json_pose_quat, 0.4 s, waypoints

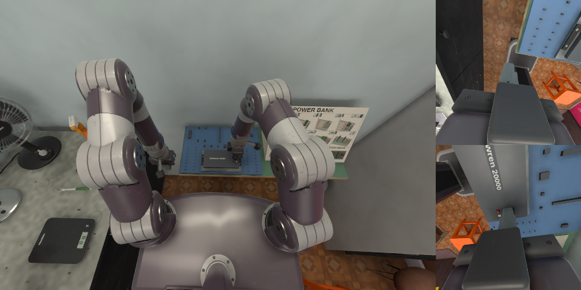R 400 -75 942, 0 0 -100, 100 1 0, 0. L 315 241 985, 0 0 -100, 1 -100 0, 0. Base. Camera 10 3 1722, 50 1 -86, 3 -100 0
{"right": {"position": [0.400, -0.075, 0.942], "rotation": [0.001, -0.705, -0.709, 0.000], "gripper": 0.000}, "left": {"position": [0.315, 0.241, 0.985], "rotation": [0.002, 1.000, 0.003, 0.000], "gripper": 0.000}, "base": [0.000, 0.000, 0.000]}

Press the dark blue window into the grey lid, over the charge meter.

{"right": {"position": [0.399, -0.075, 0.934]}, "left": {"position": [0.314, 0.241, 0.985], "rotation": [0.001, 1.000, 0.003, 0.000]}}
